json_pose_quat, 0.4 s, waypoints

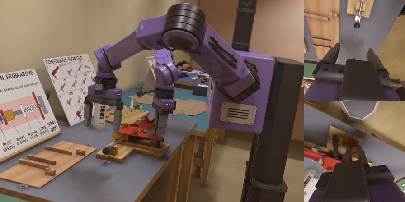R 288 -6 94, -1 0 -100, -41 91 0, 23. L 461 210 145, -1 -1 -100, -98 19 0, 87. Base. Camera 228 1367 492, 7 -98 -21, -99 -10 12
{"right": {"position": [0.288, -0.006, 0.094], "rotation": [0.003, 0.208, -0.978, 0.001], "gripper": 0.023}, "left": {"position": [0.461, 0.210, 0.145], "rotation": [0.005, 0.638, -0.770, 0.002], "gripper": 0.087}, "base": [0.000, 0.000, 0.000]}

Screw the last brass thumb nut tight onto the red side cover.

{"right": {"position": [0.288, -0.007, 0.083], "rotation": [0.000, 0.208, -0.978, -0.002], "gripper": 0.015}}
